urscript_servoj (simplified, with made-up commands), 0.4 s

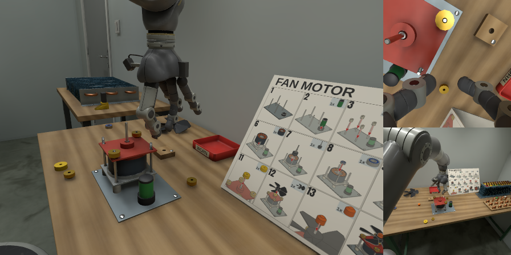R joints 62 39 28 77 -39 79 -74, 522 -447 936, 4 1 -100, 95 30 4, 28, tips 0 -27 176, 30 122 159, 0 25 178, -30 124 158. Torso joints 657. Camera 223 -852 1111, 66 67 -33, 73 -69 5
servoj([1.0908, 0.6749, 0.4842, 1.3502, -0.6765, 1.3736, -1.2900])
rq_move(208)
set_thumb([0.000, -0.027, 0.176])
set_index([0.030, 0.122, 0.159])
set_middle([0.000, 0.025, 0.178])
set_ring([-0.030, 0.124, 0.158])
set_torso([0.657])

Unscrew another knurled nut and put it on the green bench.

servoj([1.0428, 0.5686, 0.4121, 1.4538, -0.5931, 1.3291, -0.7195])
rq_move(207)
set_index([0.030, 0.125, 0.156])
set_middle([0.000, 0.025, 0.179])
set_ring([-0.030, 0.125, 0.157])
